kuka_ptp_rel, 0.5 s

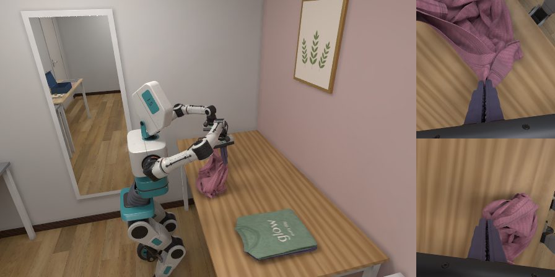R joints 124 30 -106 92 113 -88 152, 492 -137 215, 12 -1 -99, -99 7 -12, 3. L joints 112 25 -92 84 105 -94 -68, 507 94 214, 10 -4 -99, -78 61 -11, 3. Torso joints 281. Base. Camera -15 -1469 1050, 26 87 -43, 95 -30 -3

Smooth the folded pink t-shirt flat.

R: PTP_REL {A1 -3.93, A2 -2.25, A3 -0.95, A4 -6.04, A5 -1.83, A6 1.30, A7 -3.83}
R: GRIP(0.9)
L: PTP_REL {A1 -2.37, A2 -3.03, A3 -2.19, A4 -7.04, A5 -1.10, A6 1.93, A7 -4.57}
L: GRIP(2.4)
